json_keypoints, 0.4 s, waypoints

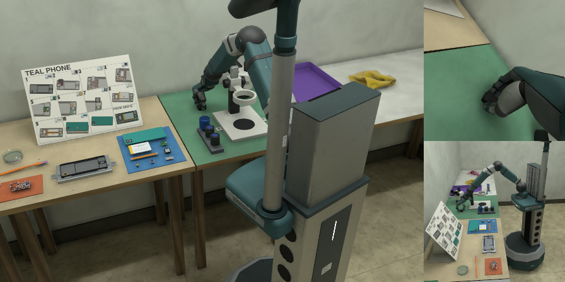R 693 -91 16, -1 -6 -100, 100 -8 0, 23, tips 15 27 124, 21 64 125, 4 64 125. Base. Camera -702 820 947, 68 -47 -56, -58 -81 -2
{"arm": {"points": [694.2, -83.6, 135.7, 672.2, -89.7, 16.0, 714.5, -92.9, 15.9], "thumb": [15.4, 26.7, 124.0], "index": [20.8, 64.3, 125.2], "middle": [3.9, 64.2, 125.2]}, "base": [0.0, 0.0, 0.000]}

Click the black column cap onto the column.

{"arm": {"points": [690.6, -85.9, 177.3, 675.9, -92.3, 57.5, 703.8, -94.3, 57.5], "thumb": [16.2, 38.2, 121.4], "index": [20.3, 56.7, 123.3], "middle": [4.7, 60.1, 124.0]}}
